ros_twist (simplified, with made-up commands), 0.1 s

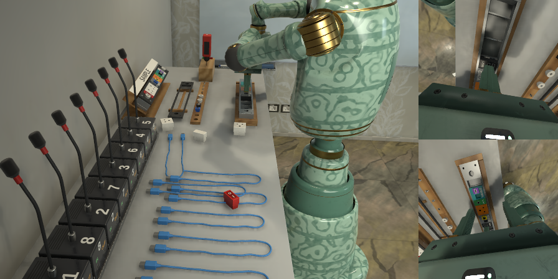R 381 -299 972, 0 1 -100, -95 -31 0, 63. L 374 -154 886, 0 0 -100, 95 31 0, 0. Base. Camera -71 1377 1474, 33 -82 -47, -93 -38 1

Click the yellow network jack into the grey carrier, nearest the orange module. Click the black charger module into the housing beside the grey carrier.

right_twist: {linear: {x: 0.000, y: 0.000, z: 0.000}, angular: {x: 0.00, y: 0.00, z: 0.00}}
right_gripper: {position: 0.063}
left_twist: {linear: {x: -0.001, y: 0.005, z: -0.050}, angular: {x: 0.00, y: 0.00, z: 0.00}}
left_gripper: {position: 0.000}
cmd_vel: {linear: {x: 0.000, y: 0.000}, angular: {z: 0.00}}
